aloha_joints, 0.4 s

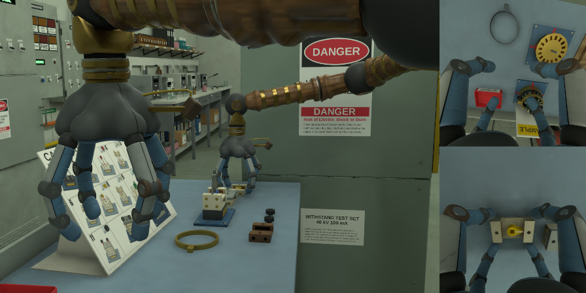R joints 52 73 -96 74 75 -80 -34, 765 -422 868, 0 0 -100, 53 85 0, 100, tips 0 -60 179, 60 0 178, 0 60 179, -60 0 179. L joints 87 85 -86 113 86 -96 4, 539 541 1079, 0 0 -100, -93 37 0, 99, tips 0 59 179, 60 0 179, 0 -59 179, -59 0 179. Torso joints 387. Camera 154 1022 1274, 42 -89 -17, -91 -42 -2
[1.514, 1.475, -1.500, 1.975, 1.509, -1.672, 0.071, 0.51, 0.000, 0.059, 0.179, 0.060, 0.000, 0.179, 0.000, -0.059, 0.179, -0.059, 0.000, 0.179, 0.907, 1.280, -1.667, 1.292, 1.317, -1.402, -0.595, 0.51, 0.000, -0.060, 0.179, 0.060, 0.000, 0.178, 0.000, 0.060, 0.179, -0.060, 0.000, 0.179, 0.387]

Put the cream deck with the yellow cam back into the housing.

[1.514, 1.475, -1.500, 1.975, 1.509, -1.672, 0.071, 0.51, 0.000, 0.059, 0.179, 0.060, 0.000, 0.179, 0.000, -0.060, 0.179, -0.060, 0.000, 0.179, 0.906, 1.268, -1.672, 1.283, 1.306, -1.391, -0.600, 0.51, 0.000, -0.060, 0.179, 0.060, 0.000, 0.178, 0.000, 0.060, 0.178, -0.061, 0.000, 0.179, 0.387]
